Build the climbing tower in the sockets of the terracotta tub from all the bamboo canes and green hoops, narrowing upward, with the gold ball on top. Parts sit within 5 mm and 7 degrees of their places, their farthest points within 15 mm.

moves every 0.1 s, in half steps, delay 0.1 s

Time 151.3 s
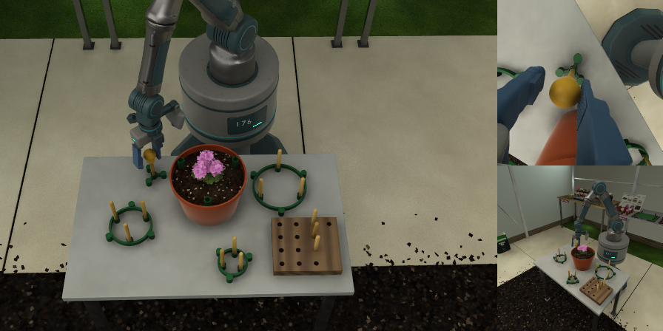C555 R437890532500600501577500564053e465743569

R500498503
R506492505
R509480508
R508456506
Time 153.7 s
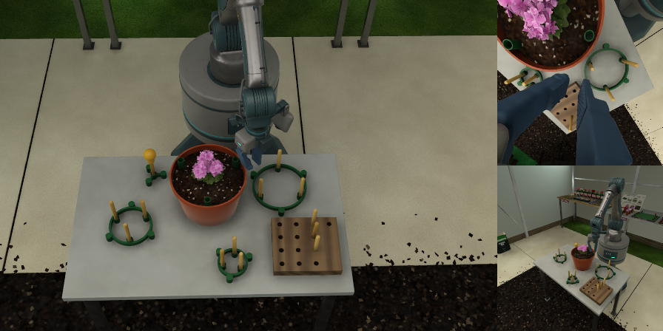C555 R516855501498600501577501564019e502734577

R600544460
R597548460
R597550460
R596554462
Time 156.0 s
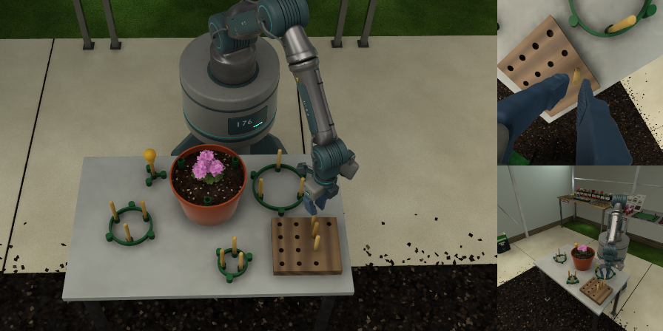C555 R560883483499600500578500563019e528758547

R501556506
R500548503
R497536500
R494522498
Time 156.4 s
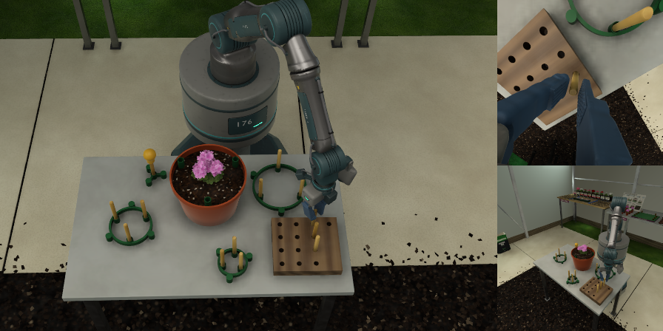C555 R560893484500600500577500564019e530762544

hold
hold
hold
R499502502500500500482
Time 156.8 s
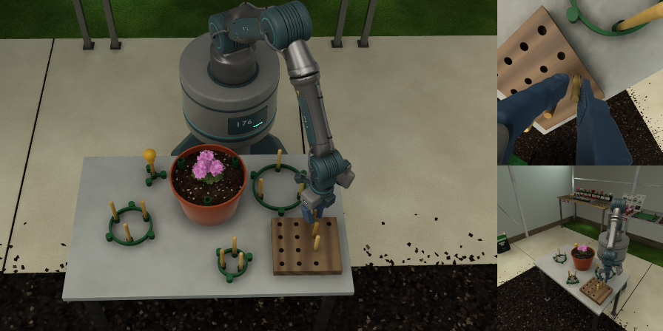C555 R560895483500600500577500564019e530763543

hold
hold
hold
R500488503
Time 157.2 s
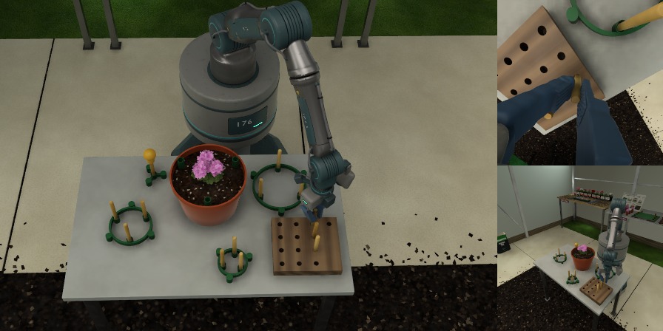C555 R560896483500600500577500564010e530763543

R500464503
R493434502
R481414508500498500500
R460408514500496500500
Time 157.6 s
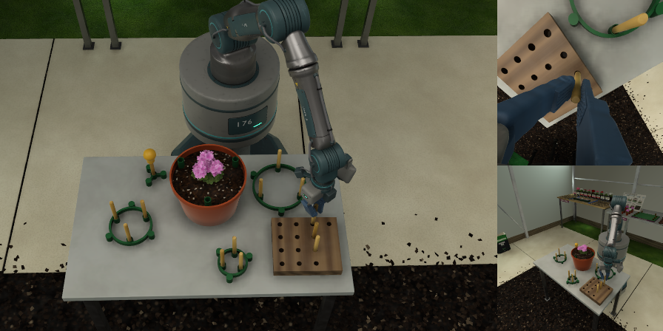C555 R559886483500600500577500564010e528759546

R438414522502494501500
R420422528503494500500
R412426532503494500500
R409430532502494501500
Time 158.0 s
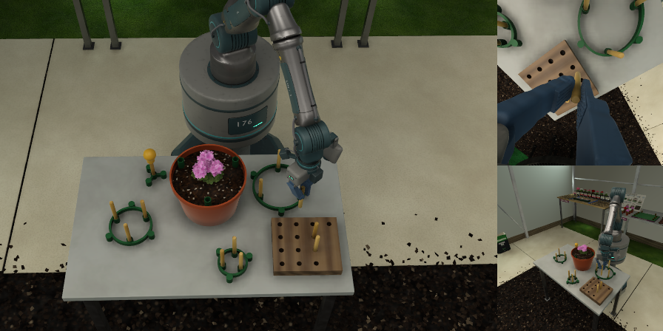C555 R546869488501600500574499567010e519748556

R408432533500492503500
R407434532500492503500
R405436534502494501500
R405438534502494501500
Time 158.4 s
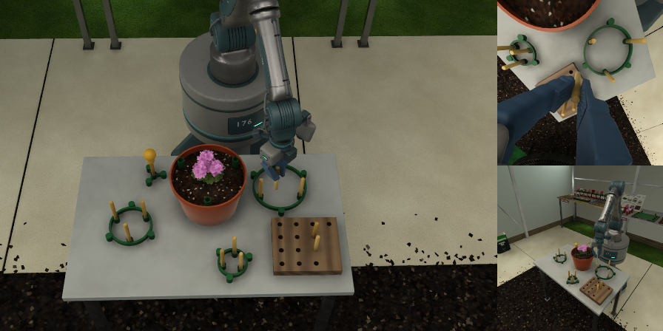C555 R527855494501600500571500571010e508738569

R403440534500494503500
R401444536500492503500
R400448534500492503500
R398454536502494501500
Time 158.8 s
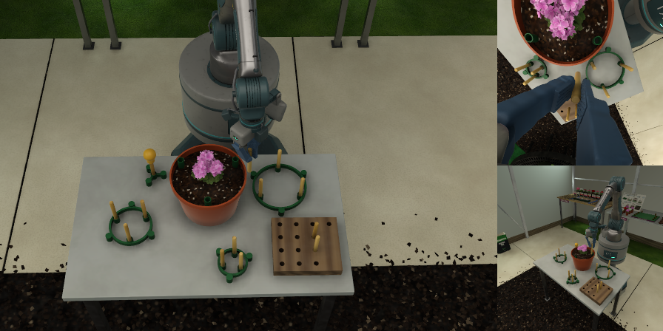C555 R508842501501600500567499574010e500733582

R396458536502494501500
R392468538500494503500
R389478538500492503500
R387494540500492503500
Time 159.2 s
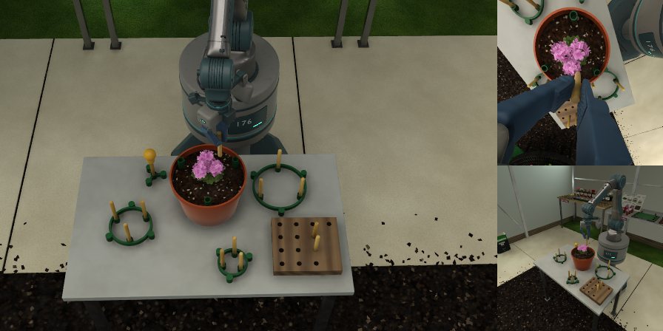C555 R487834508501600500564499577010e495730592

R389512538500494503500
R400536537500494503500
R418562531500494503500
R442576520500494503500
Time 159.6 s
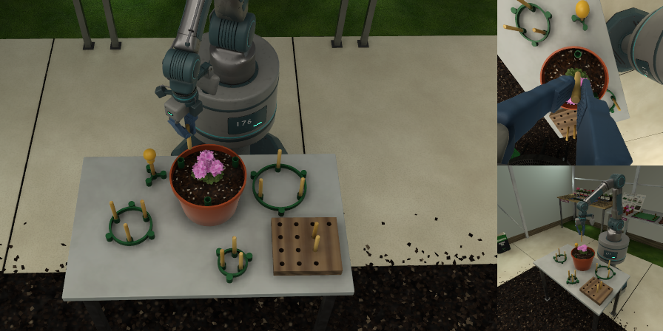C555 R465838515501600500560499580010e491730595

R470576512
R488554506502498501500
R497526503
hold
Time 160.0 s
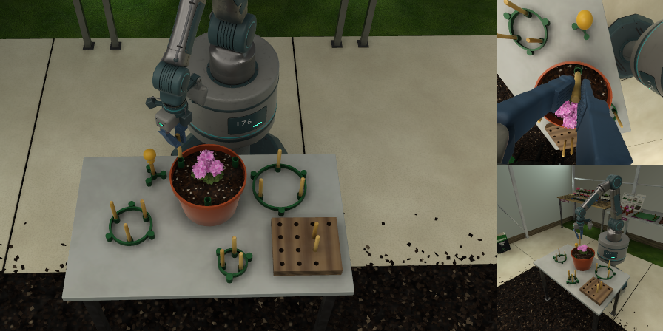C555 R460850517501600501558499581010e487731589

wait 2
R502502501
hold
R503502503
R503502503
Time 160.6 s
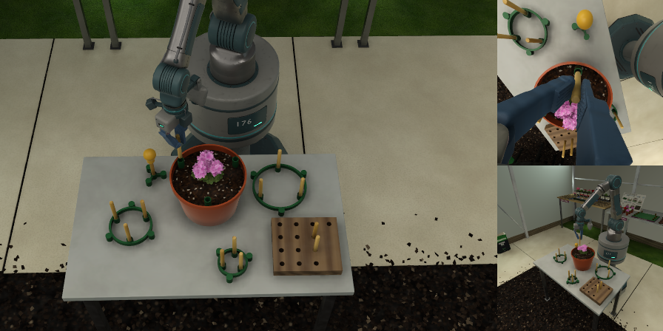C555 R460851517500600501558499581010e487731588

hold
hold
R500508503499500502500
R500518503
R500532503
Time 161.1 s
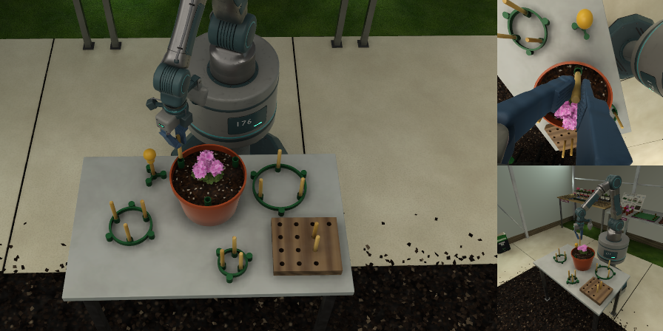C555 R460851517500600500558500581010e487731588

R500540500
R500540503
R500534503
R500532503
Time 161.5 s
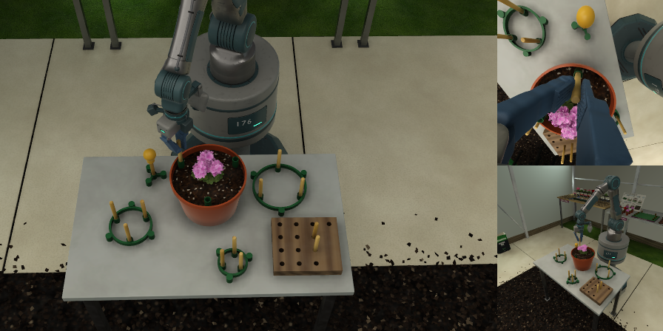C555 R460857517500600500558500581010e485732584

R500526503
R500518503
hold
hold
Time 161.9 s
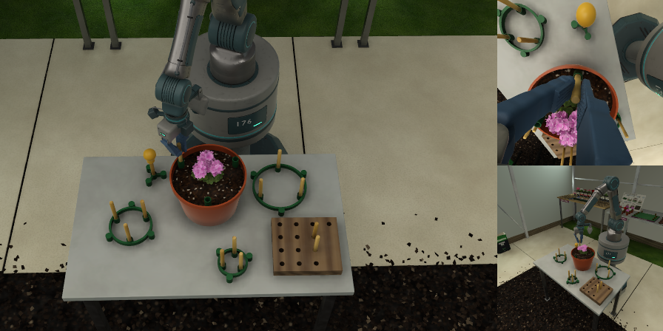C555 R460861517500600500558500581010e485733582

R502506501
R502502501500500500510
R502502501500500500509
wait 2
R500498503
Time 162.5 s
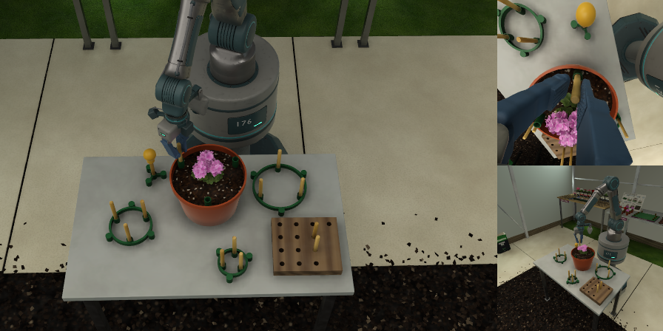C555 R460861517500600501558500581019e485733582

R502492504
R505480507
R505454507
R506432502
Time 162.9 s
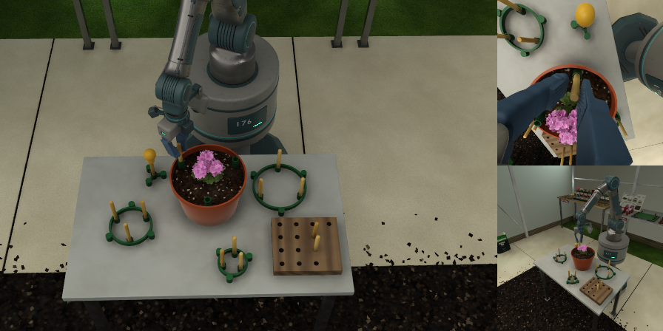C555 R460859517500600500558500581019e485733584

R522420492499504502500
R545428483500510500500
R575456468500514500500
R595490459500518500500
